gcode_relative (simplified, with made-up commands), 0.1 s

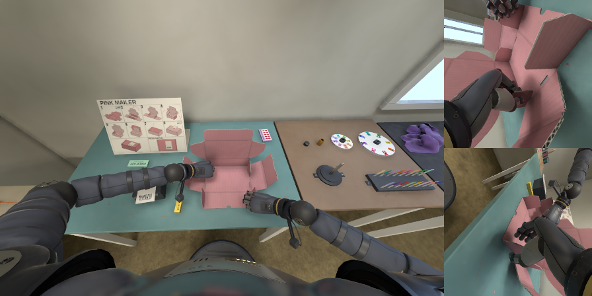R 343 -135 844, 53 2 -85, -4 100 0, 38, tips 15 20 124, 21 73 126, 4 73 126, -12 74 122, -27 77 110. L 491 91 838, 59 1 -81, -3 100 -1, 0, tips 16 -39 124, 21 -51 126, 4 -51 124, -12 -48 121, -27 -48 109. Base. Head 2 52. Camera 123 2 1499, 62 2 -79, 3 -100 0

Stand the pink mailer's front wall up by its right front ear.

T1 G91 G1 X1.5 Y-0.4 Z0.0 A0.0 B0.0 C0.3 S28.7
T1 M100 (index) 0.0 -1.7 -0.5
T1 M100 (middle) 0.0 -1.4 -0.5
T1 M100 (ring) 0.0 -1.0 0.0
